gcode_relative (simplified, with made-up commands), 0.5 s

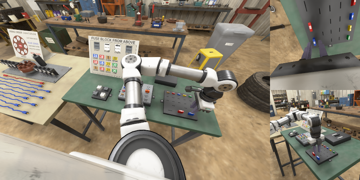R 558 -249 79, 1 1 -100, 100 -1 1, 24. Base. Camera 244 17 542, 62 15 -77, 23 -97 0

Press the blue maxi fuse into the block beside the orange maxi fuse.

G91 G1 X-3.1 Y-7.4 Z-17.8
